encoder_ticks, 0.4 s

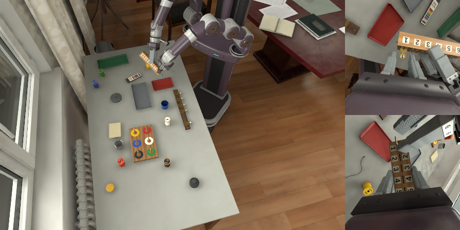R joints 23 -8 52 106 84 25 -31, 443 -252 188, 55 22 -81, 76 28 59, 49. L joints -31 50 0 78 -144 -57 4, 438 -169 184, -24 -44 -87, -4 -89 46, 34. Torso joints 714. Base. Camera 1318 541 1373, -43 -31 -85, -58 81 0
2310,1958,2638,3251,3007,2329,1696,49,1694,2612,2051,2930,414,1401,2090,34,714,0,0,2048

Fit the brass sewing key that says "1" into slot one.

2321,1982,2631,3230,3018,2332,1715,39,1771,2511,2071,3026,372,1425,2015,60,714,0,0,2048
